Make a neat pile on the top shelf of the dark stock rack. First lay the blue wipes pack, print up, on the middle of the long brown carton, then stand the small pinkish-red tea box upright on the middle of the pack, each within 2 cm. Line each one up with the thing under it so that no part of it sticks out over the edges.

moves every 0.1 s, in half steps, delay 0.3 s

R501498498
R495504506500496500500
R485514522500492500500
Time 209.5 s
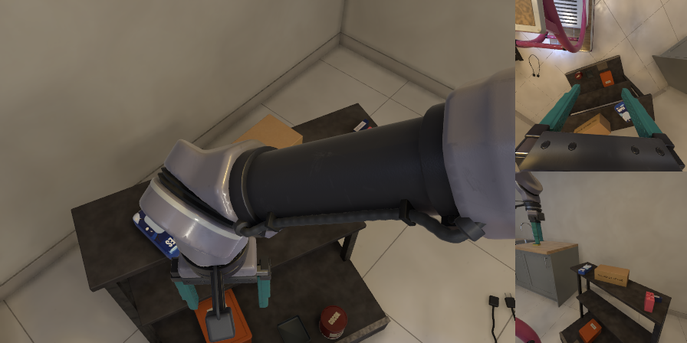C553 R485638301500600500400500499080e560522268

R472528542502486501500
R459540562502480501500
R450548573502476501500
R446552580502476501500
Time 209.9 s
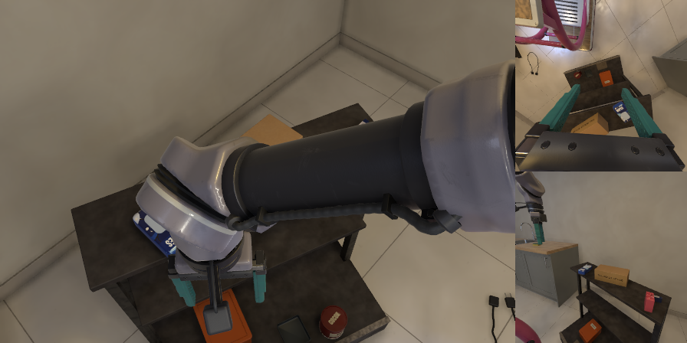C553 R483640304500600500400500495080e558523269

R446552580503476502500
R445554582503476502500
R445554582503476502500
R445556582503476502500
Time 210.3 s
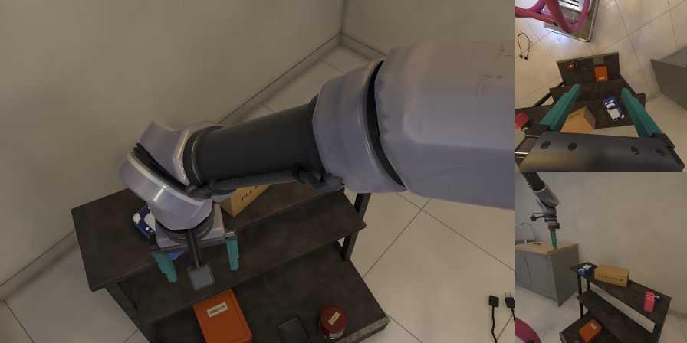C553 R473651320500600501402500479080e546532279

R446556580503476502500
R446556580503476502500
R448558578503476502500
R449562577503476502500
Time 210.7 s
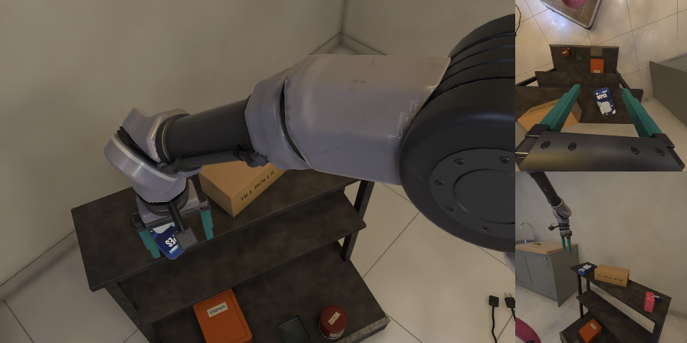C553 R461662337498600502407499462080e535546292

R449566574503476502500
R450568573503478502500
R455570566503476502500
R461570558503476502500
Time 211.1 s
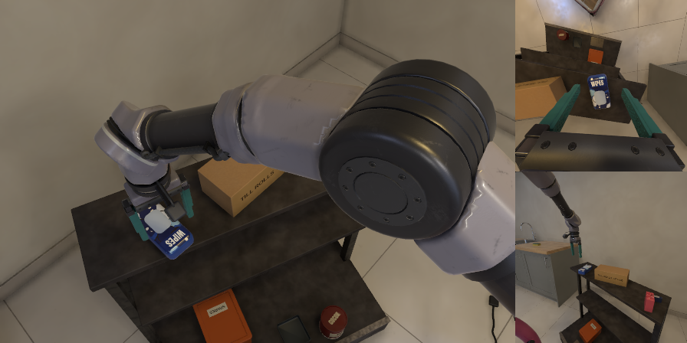C553 R451675353497600503415499447080e526563304

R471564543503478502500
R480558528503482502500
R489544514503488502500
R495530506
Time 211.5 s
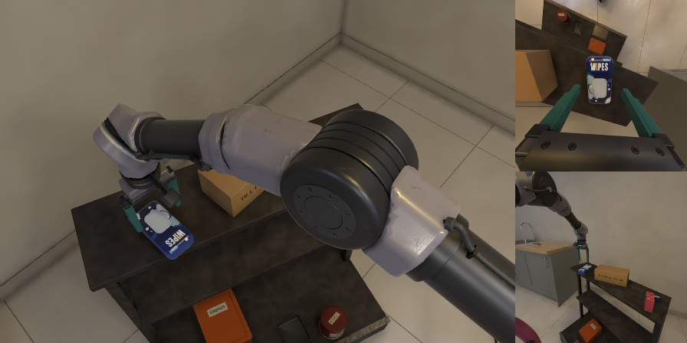C553 R442690366496600503425499434080e519586313

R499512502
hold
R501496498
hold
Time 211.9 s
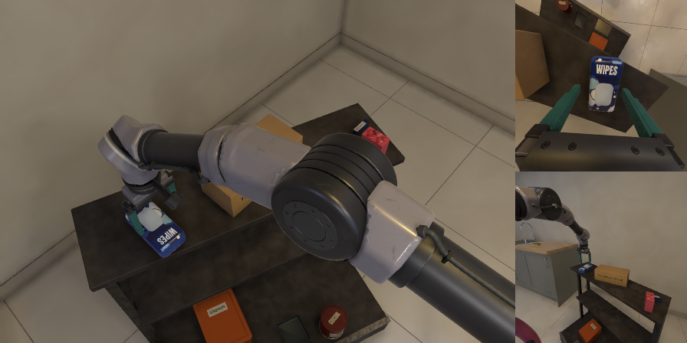C553 R439699369495600504430500428080e517598316

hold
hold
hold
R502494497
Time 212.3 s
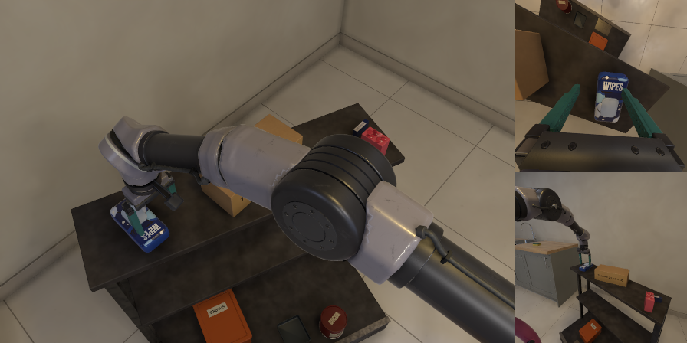C553 R439699370495600505430500429080e517598316

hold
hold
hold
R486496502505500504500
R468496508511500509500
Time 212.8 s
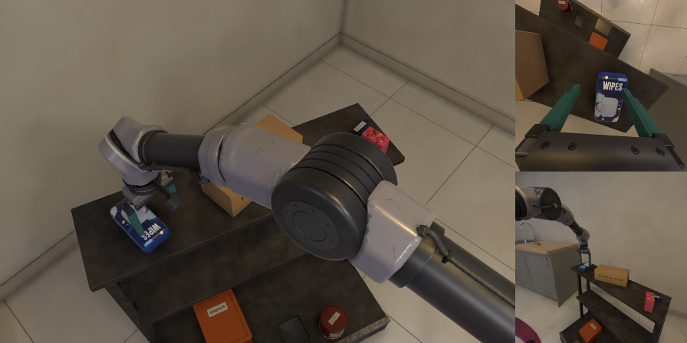C553 R440699369495600505430500429080e517598316

R452496515516502515500
R447498519519504521500
R451502517519504521500
R463510511518502517500
R479524507
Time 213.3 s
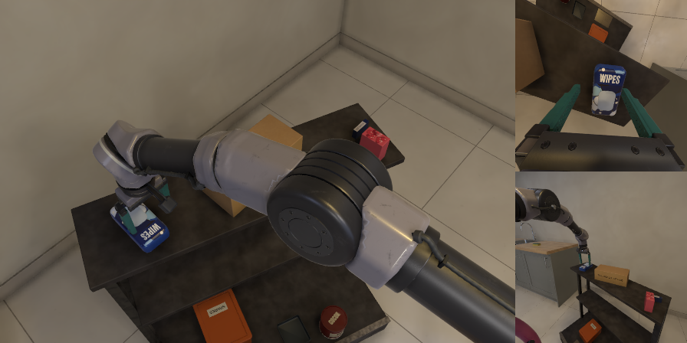C553 R434699371490599511430500429080e516599314

R494536501503500505500
R501544498
R501540498
R501532498
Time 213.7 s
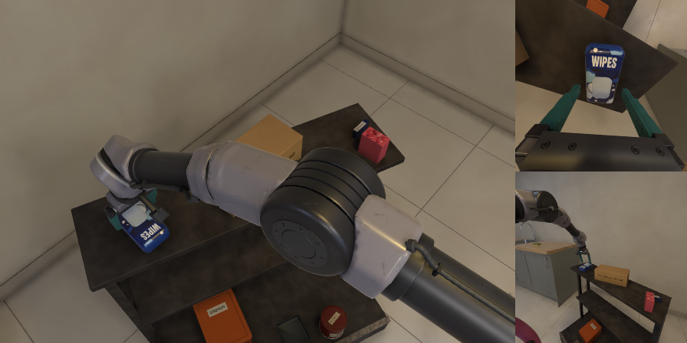C553 R426701374479595522428500430080e514601312

R502516501
R503506500
hold
hold
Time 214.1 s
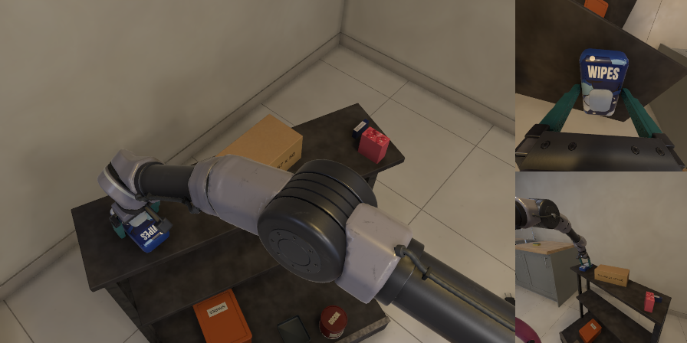C553 R426710374478595522428500430080e513606313

hold
R501498498500500500484
hold
hold
hold
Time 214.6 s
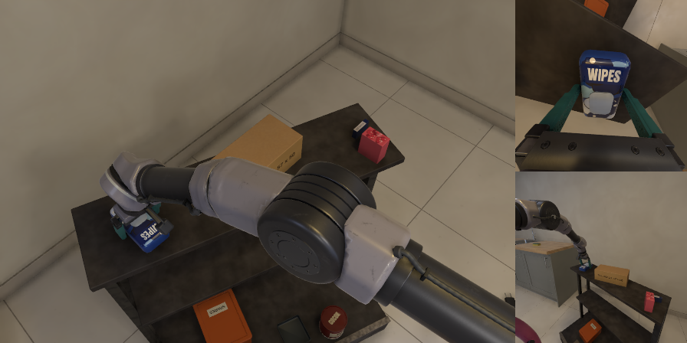C553 R426711374478595522428500430080e513607313

hold
hold
hold
R501496498500500500490
hold
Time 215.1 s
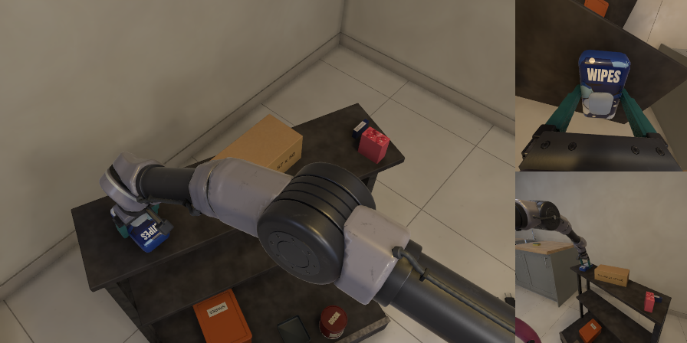C553 R426712374478595522428500430070e513608313

hold
hold
hold
hold
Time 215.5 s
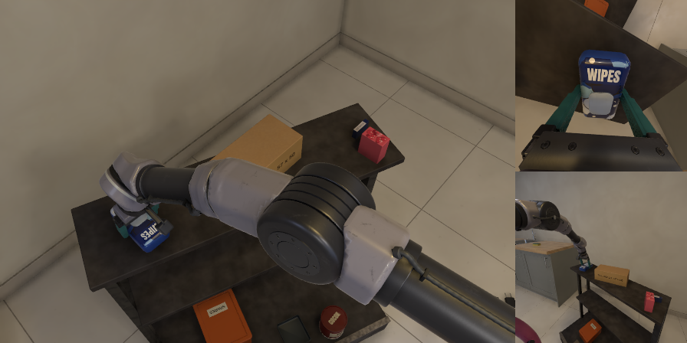C553 R426712374478595522428500430070e513608313

hold
R501476498
R501456498
R501436498
R504430498500504500500
R510428503500514500500
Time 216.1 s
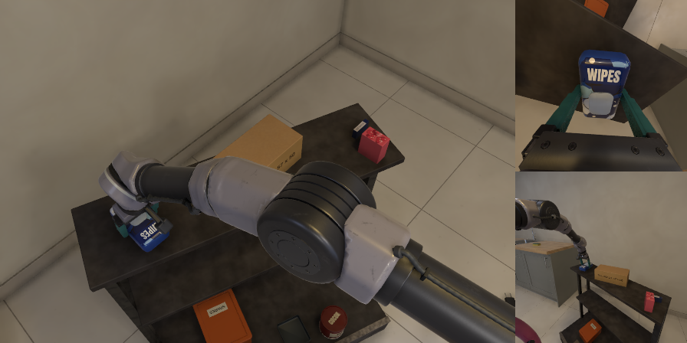C553 R425709374478595522428500430069e513607313

R519436508500524500500
R532446515500532500500
R542454521501536498500
R550464527501538498500
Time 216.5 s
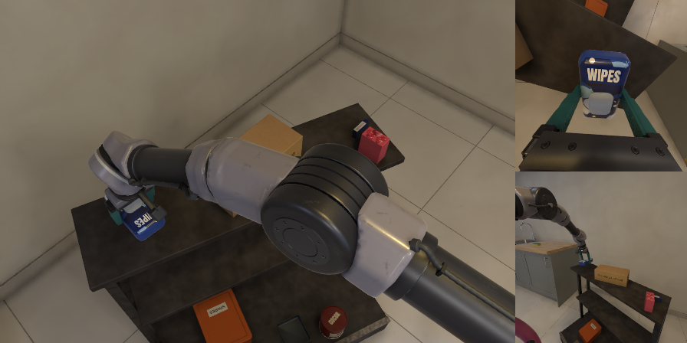C553 R427696375480595523424500435069e514597312

R553472530500538500500
R558478531500538500500
R559480532500538500500
R559484529500538500500
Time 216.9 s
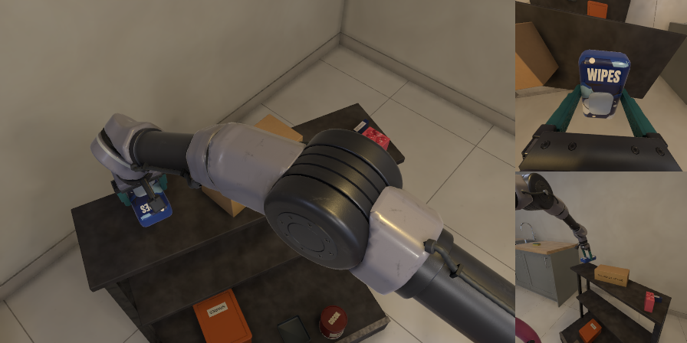C553 R435689380487595528410500456069e515589309

R558484531500538500500
R559486529501538498500
R558488531501538498500
R559492529500538500500
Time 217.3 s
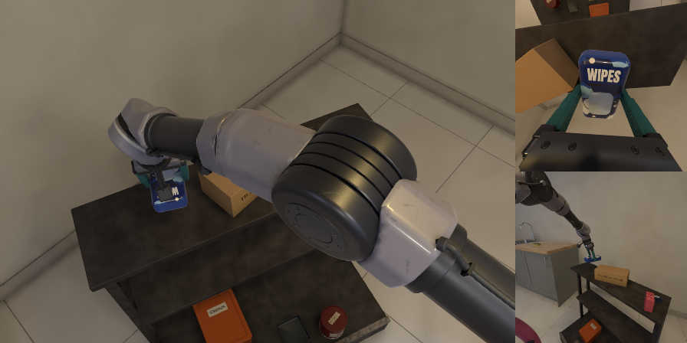C553 R447686386494595530402500482069e517584309

R560492530500538500500
R559492529500536500500
R557492528500536500500
R559494529500538500500
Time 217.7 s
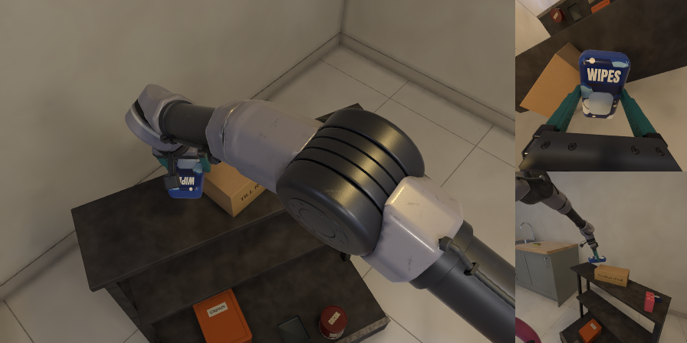C553 R459684393503595530400500509069e518583310

R559494529501538498500
R559494529501538498500
R559496529500538500500
R559498529500538500500
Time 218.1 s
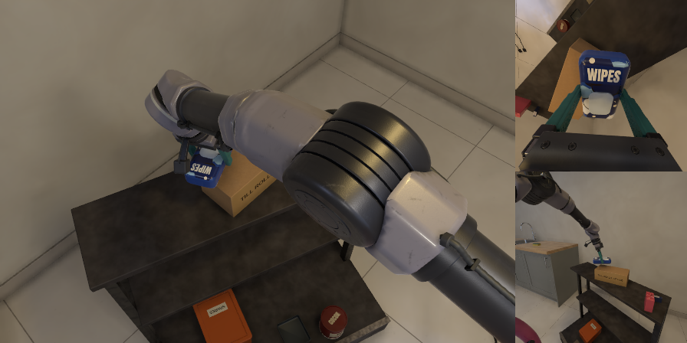C553 R470684399510595528406500535069e520583312

R557498528500536500500
R554500525501532498500
R550506524500524500500
R532510515502514501500
